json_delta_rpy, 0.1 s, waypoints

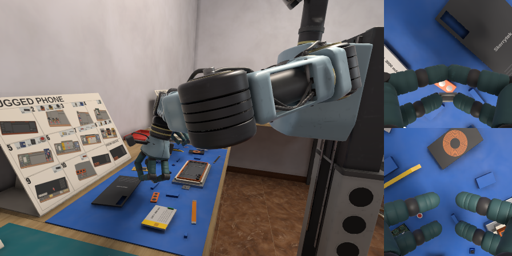R 451 -169 55, -12 -23 -97, -88 47 0, 14, tips 19 -15 109, 19 15 109, -19 15 109, -19 -15 109. L 461 203 47, 19 18 -97, 73 -69 1, 0, tips 19 5 108, 19 -6 108, -19 -14 109, -19 14 109. Base. Camera 238 708 326, 20 -96 -21, -97 -21 6

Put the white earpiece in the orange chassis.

{"right": {"position": {"x": -0.4, "y": -0.1, "z": 0.1}, "rotation": {"roll": 0.0, "pitch": -0.1, "yaw": -0.8}, "thumb": {"thumb_x": 0.0, "thumb_y": -0.1, "thumb_z": 0.4}, "index": {"index_x": 0.0, "index_y": 0.3, "index_z": 0.1}, "middle": {"middle_x": 0.0, "middle_y": 0.4, "middle_z": 0.6}, "ring": {"ring_x": 0.0, "ring_y": -0.2, "ring_z": 0.1}}, "left": {"position": {"x": -74.5, "y": -105.4, "z": -16.7}, "rotation": {"roll": 0.2, "pitch": 0.3, "yaw": 41.8}, "thumb": {"thumb_x": 0.0, "thumb_y": -2.2, "thumb_z": -1.6}, "index": {"index_x": 0.0, "index_y": 4.6, "index_z": -3.6}, "middle": {"middle_x": 0.0, "middle_y": 5.4, "middle_z": -3.4}, "ring": {"ring_x": 0.0, "ring_y": -5.8, "ring_z": -3.9}}, "base": {"forward": 0.2, "left": 0.0, "turn_left": 0.0}}
